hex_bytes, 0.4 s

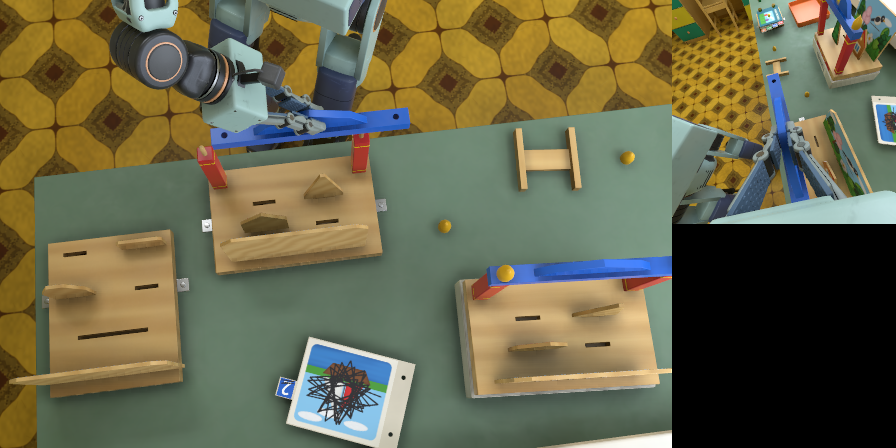R -37 892 389, 61 79 6, 11 -1 -99, 11. Camera 1194, 0 97 25, 100 0 0

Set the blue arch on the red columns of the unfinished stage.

610772751800800800FFB
